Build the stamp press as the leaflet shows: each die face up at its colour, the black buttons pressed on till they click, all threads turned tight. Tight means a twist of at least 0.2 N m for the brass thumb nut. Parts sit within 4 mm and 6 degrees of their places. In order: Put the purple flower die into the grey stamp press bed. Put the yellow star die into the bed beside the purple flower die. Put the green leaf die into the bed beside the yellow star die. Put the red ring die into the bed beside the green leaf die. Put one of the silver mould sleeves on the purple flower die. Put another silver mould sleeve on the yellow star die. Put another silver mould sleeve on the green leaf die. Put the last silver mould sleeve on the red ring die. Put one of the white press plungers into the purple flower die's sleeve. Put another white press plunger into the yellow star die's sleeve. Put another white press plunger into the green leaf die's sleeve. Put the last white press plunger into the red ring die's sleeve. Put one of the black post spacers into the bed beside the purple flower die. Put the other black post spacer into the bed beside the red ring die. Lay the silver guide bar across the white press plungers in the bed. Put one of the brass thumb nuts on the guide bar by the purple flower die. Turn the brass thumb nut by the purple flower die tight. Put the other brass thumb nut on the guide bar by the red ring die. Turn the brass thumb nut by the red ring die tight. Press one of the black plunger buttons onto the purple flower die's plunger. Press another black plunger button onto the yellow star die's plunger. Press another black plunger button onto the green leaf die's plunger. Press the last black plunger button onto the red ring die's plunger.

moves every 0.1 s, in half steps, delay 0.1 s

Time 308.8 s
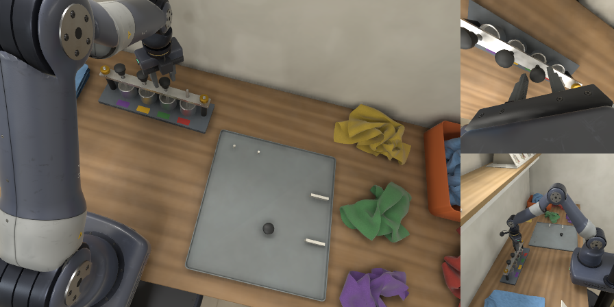C567 R477669374500600500587500549041e460557308

R549496434
R564498414500500500507
R571498405
R571498403
R571498403
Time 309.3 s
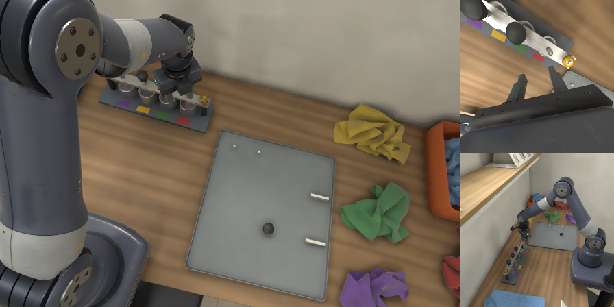C567 R491668356500600500587500549048e466552299

R571498405
R570500404
R570500404
R571498405
R571500405
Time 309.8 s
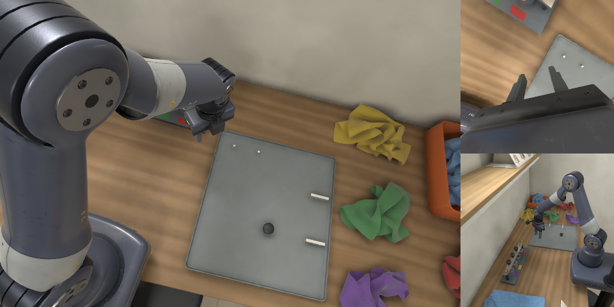C567 R512668327500600501587500549048e476546283

R572500404
R571500405
R572502404
R571512403
R571536403
